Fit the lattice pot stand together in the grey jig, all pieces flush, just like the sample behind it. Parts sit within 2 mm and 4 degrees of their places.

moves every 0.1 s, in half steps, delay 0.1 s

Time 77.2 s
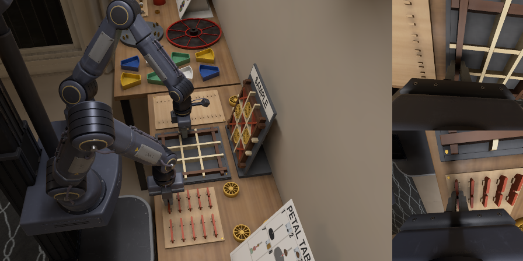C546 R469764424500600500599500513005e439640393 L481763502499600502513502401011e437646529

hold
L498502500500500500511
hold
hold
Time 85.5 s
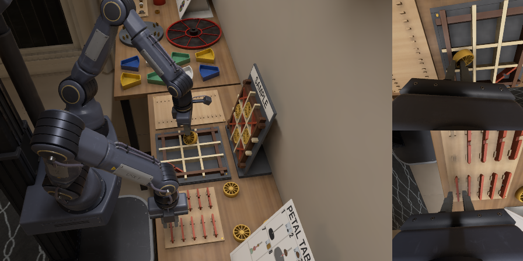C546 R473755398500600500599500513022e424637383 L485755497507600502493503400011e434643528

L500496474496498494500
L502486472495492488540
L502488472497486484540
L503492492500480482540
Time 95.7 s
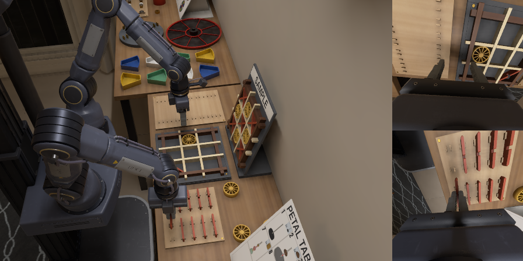C546 R473753407500600500600500501005e424637384 L479749513500600499517499402064e425640537

R500496596500536500500 L469478589502500500500
R501496600502538500500 L469478589
R500496598502536500500 L473482581
R500496596502536500500 L476484570
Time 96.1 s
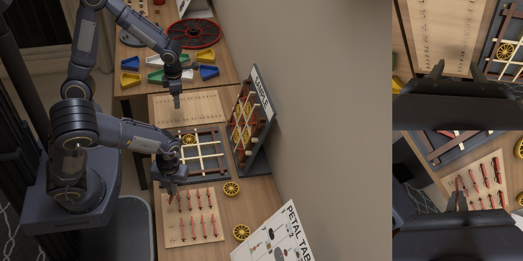C546 R473752428500600500597500474005e431637391 L472744533500600500517500402064e413638544

R500496598502536500500 L481486554
R500498596500536500500 L487490537
R502502590500534500500 L494496519
R501508582502530500500
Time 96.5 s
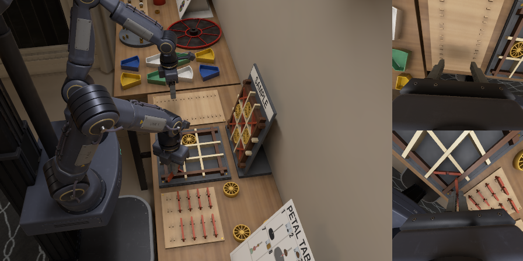C546 R474751450500600499586499450005e439638403 L469742543500600500517500402064e406636546

R498520552502520500500
R498528522
R498520504502502500500
hold
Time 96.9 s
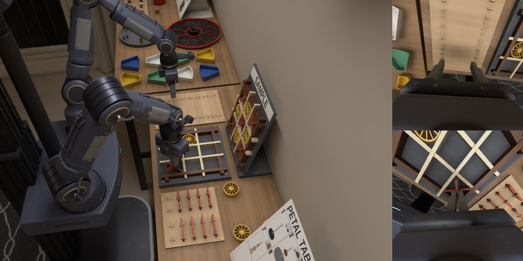C546 R473756459500600500580500439005e444640413 L469742543500600500517500402064e406636546

L498498498
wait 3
L500498498
L500498496
hold
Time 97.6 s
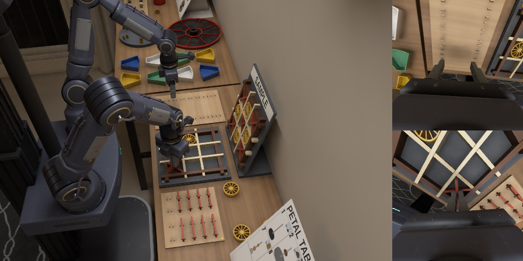C546 R473756459500600501579500439005e445640413 L469742543500600500517500402064e406636546

hold
hold
R500502500
R500504500
R500506500
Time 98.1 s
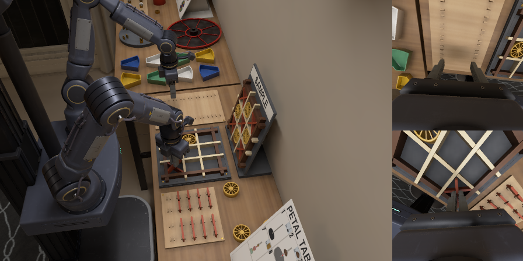C546 R474757459500600500580500439005e445641414 L469742543500600500517500402064e406636546

R498508500
R498510500
R498512498
R500512498
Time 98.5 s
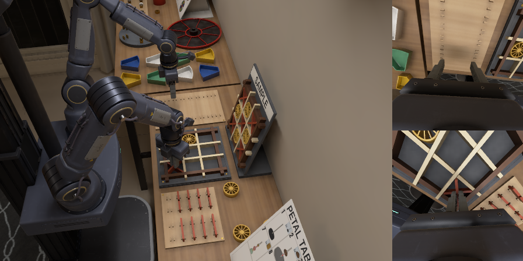C546 R474759460500600501580500439005e446641415 L469742543500600500517500402064e406636546

R500510498
R498506500
hold
hold
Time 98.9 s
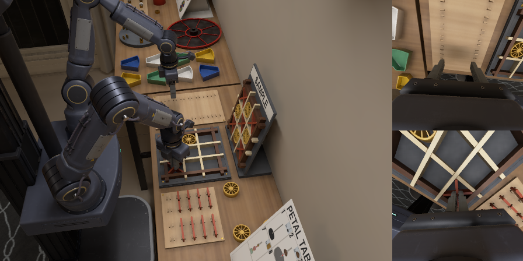C546 R474761460500600500579500439005e447642416 L469742543500600500517500402064e406636546

hold
R500500498500500500517
hold
hold
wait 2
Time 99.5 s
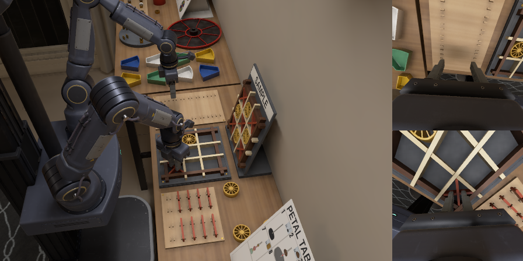C546 R474761460500600500579500439022e448642416 L469742543500600500517500402064e406636546

hold
R498488496500498500500
R499466490500494500500
R500460476500486500500
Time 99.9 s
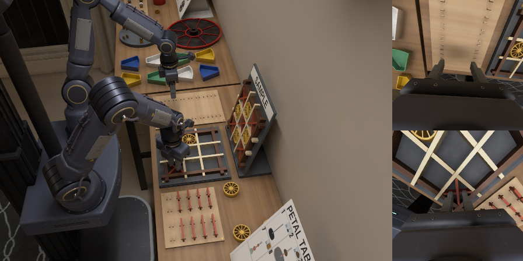C546 R474759459500600500580500440022e447642415 L469742543500600500517500402064e406636546

R503476460500476500500
R506492449500468500500
R507500445500464500500
R505504445500464500500
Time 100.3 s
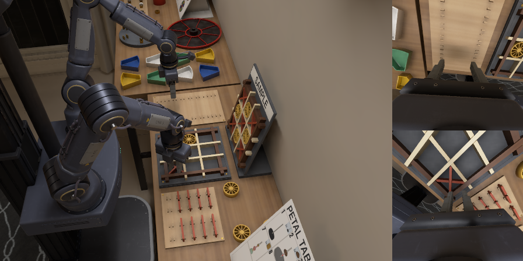C546 R475754450500600500590500457022e443640407 L469742543500600500517500402064e406636546

R503506446500466500500
R504504448500466498500
R506504447500466498500
R506504447500466500500
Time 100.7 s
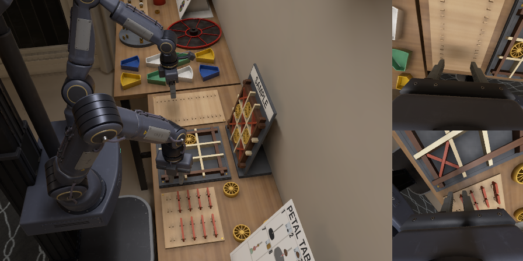C546 R476756439500600501598500482022e441640398 L469742543500600500517500402064e406636546

R505504445498466500500
R504504450498468500500
R502504458500472500500
R501502470500480500500
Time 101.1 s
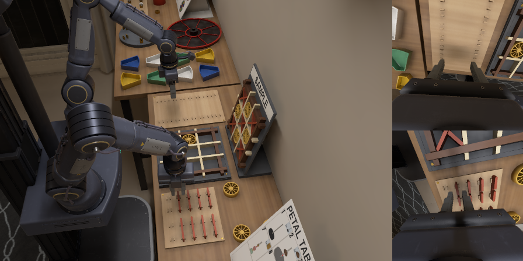C546 R478757428500600500600500507022e439641392 L469742543500600500517500402064e406636546

R501500486
hold
hold
hold
R498512500
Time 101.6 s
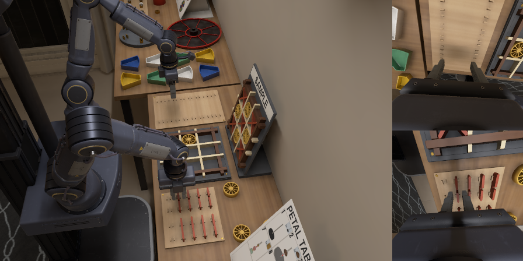C546 R478757425500600500599500513022e438641390 L469742543500600500517500402064e406636546

R498524500
R498528500
R496524500
R496518500
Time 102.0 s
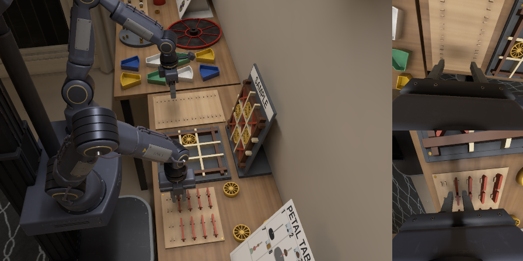C546 R478761425500600500599500513022e442642391 L469742543500600500517500402064e406636546

R498510500
R500504500
hold
hold
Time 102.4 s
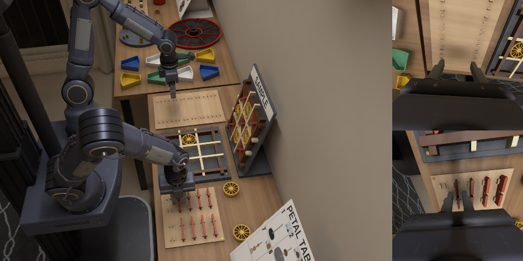C546 R478764425500600500599500513022e444644391 L469742543500600500517500402064e406636546

R498498498500500500478
hold
hold
hold
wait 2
